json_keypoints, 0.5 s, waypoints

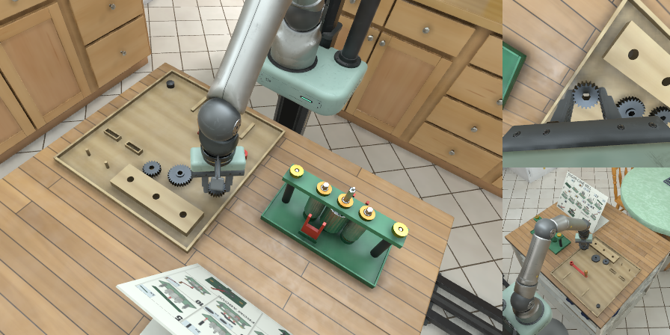R 579 94 54, 0 0 -100, 64 -77 0, 39. Base. Camera 924 331 718, -54 -25 -81, -54 84 10
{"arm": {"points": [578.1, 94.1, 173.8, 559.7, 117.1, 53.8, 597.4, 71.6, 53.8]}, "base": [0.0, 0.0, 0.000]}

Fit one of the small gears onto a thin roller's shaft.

{"arm": {"points": [543.4, 222.8, 319.4, 529.1, 243.2, 199.4, 557.2, 202.7, 199.3]}}
